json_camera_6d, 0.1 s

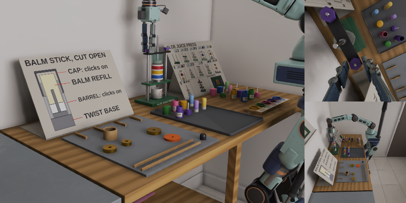R -19 -246 1581, -2 97 26, 58 22 -78, 39. Base. Camera 441, 1 -97 -26
{"arm": {"position": [-0.019, -0.246, 1.581], "rotation": [0.811, -0.130, 0.571, 0.585, 0.221, -0.781], "gripper": 0.039}, "base": [0.000, 0.000, 0.000]}

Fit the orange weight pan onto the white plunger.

{"arm": {"position": [-0.019, -0.256, 1.577], "rotation": [0.812, -0.129, 0.569, 0.583, 0.220, -0.782], "gripper": 0.039}, "base": [0.000, 0.000, 0.000]}
